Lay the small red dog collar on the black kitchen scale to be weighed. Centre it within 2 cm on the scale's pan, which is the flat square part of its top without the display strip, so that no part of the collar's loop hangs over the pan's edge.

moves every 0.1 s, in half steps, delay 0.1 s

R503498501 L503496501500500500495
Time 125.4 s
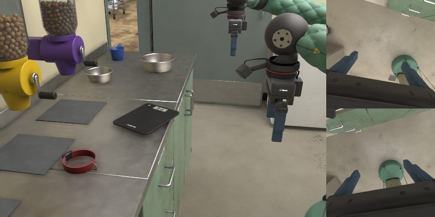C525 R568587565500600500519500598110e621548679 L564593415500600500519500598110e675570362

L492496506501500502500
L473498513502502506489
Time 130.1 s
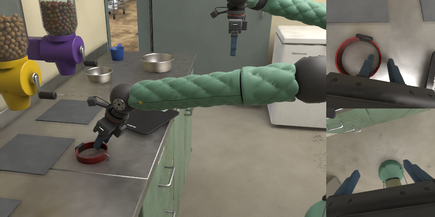C525 R569587565500600500519500598110e621547679 L446639476455586524547500589036e593566429

L504496498500500500464
hold
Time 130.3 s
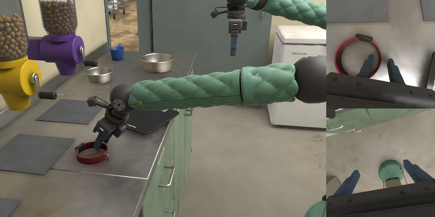C525 R568587565500600500519500598110e621547679 L446639475455586524547500589026e593566429

L503494501
hold
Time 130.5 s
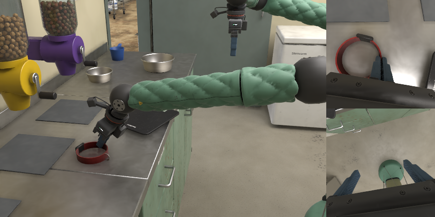C525 R568587565500600500519500598110e621547679 L446639475455586524547499588003e593566429

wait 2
L506480504
L509466507e490496522
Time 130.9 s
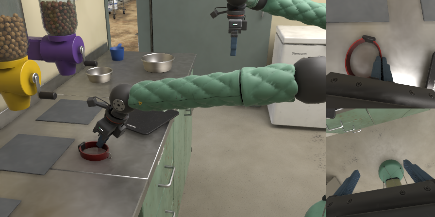C525 R568587565500600500519500598110e621547679 L446639475455586524547499588002e593566429

L517452521
L529444538
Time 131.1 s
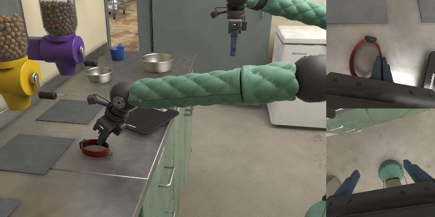C525 R568587565500600500519500598110e621547679 L446637476455586524546499589002e593564429

L541446557498500501500
L552452572e499470509
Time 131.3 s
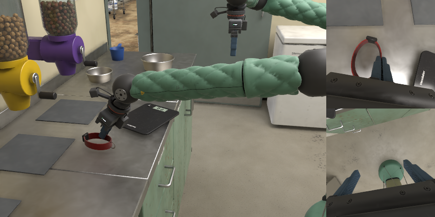C525 R568587565500600500519500598110e621547679 L449632479454586524546500589001e594560428

L559464584e499466513
L564470590
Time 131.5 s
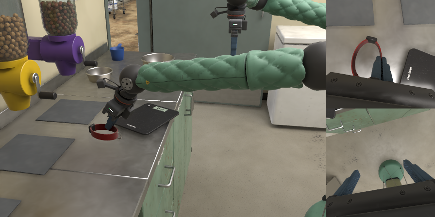C525 R569587565500600500519500598110e621547679 L454627487454586524546500589001e596555426

L565482592
R503498501 L565488592e489482526
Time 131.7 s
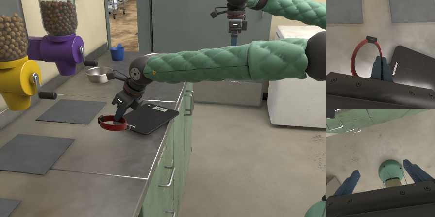C525 R568587565500600500519500598110e621547679 L460624496454586524546500589001e597550426

L565494592e489478531
L565500594e486484534
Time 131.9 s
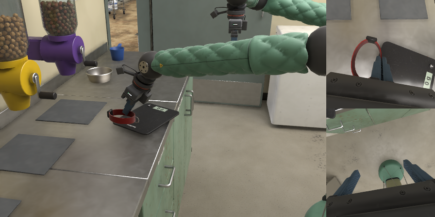C525 R568587565500600500519500598110e621547679 L466623506454586524546500589001e598547426

L562506585e483494533
L557512578e482498536
